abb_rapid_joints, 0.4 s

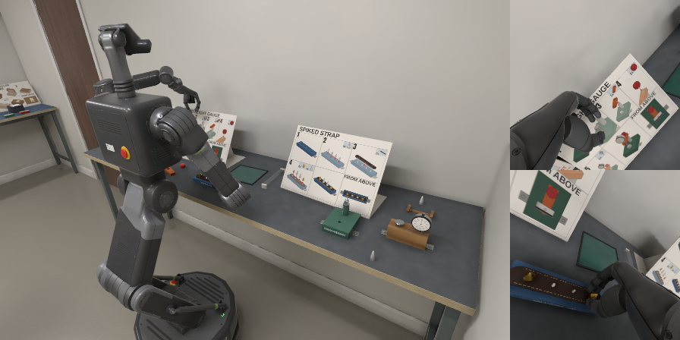R joints 20 21 -67 128 -11 -109 78, 300 -58 40, 1 0 -100, 97 -25 1, 10, tips 15 33 125, 24 56 125, 6 61 126, -10 43 57, -22 42 51. L joints 100 63 -88 112 77 -68 38, 481 249 303, 0 0 -100, -97 26 0, 25, tips 15 -27 124, 24 -67 126, 6 -66 125, -10 -40 66, -21 -39 60. Torso joints 390. Base. Camera -546 -959 699, 70 55 -45, 59 -80 -7
T_ROB_R: MoveAbsJ [20.1,21.5,-66.9,127.9,-11.0,-109.3,77.6], vmax, fine, tool0;
T_ROB_R: g_MoveTo 10.3;
T_ROB_R: Set_thumb [14.9,33.1,124.9];
T_ROB_R: Set_index [23.8,55.8,125.3];
T_ROB_R: Set_middle [6.2,60.9,125.8];
T_ROB_R: Set_ring [-10.4,42.9,56.5];
T_ROB_R: Set_little [-21.9,41.8,51.2];
T_ROB_L: MoveAbsJ [100.4,62.7,-88.4,112.0,76.5,-67.8,37.6], vmax, fine, tool0;
T_ROB_L: g_MoveTo 24.5;
T_ROB_L: Set_thumb [14.8,-26.9,124.4];
T_ROB_L: Set_index [23.6,-66.5,125.7];
T_ROB_L: Set_middle [6.3,-66.2,125.3];
T_ROB_L: Set_ring [-9.6,-40.0,65.6];
T_ROB_L: Set_little [-21.3,-39.0,59.8];
Set_torso [390.1];
Set_base [0.0,0.0,0.0];

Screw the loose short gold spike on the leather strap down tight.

T_ROB_R: MoveAbsJ [25.1,33.4,-68.5,132.5,3.0,-89.3,61.7], vmax, fine, tool0;
T_ROB_R: g_MoveTo 22.6;
T_ROB_R: Set_thumb [14.8,28.1,124.3];
T_ROB_R: Set_index [24.3,65.9,125.3];
T_ROB_R: Set_middle [6.2,66.0,125.2];
T_ROB_R: Set_ring [-10.3,41.2,62.3];
T_ROB_R: Set_little [-21.0,39.1,56.4];
T_ROB_L: MoveAbsJ [100.5,62.6,-88.3,111.9,76.6,-67.9,37.5], vmax, fine, tool0;
T_ROB_L: g_MoveTo 24.1;
T_ROB_L: Set_thumb [14.6,-26.9,124.3];
T_ROB_L: Set_index [23.6,-66.6,125.7];
T_ROB_L: Set_middle [6.3,-66.3,125.3];
T_ROB_L: Set_ring [-9.6,-40.0,65.7];
T_ROB_L: Set_little [-21.1,-39.1,59.9];
Set_torso [388.9];
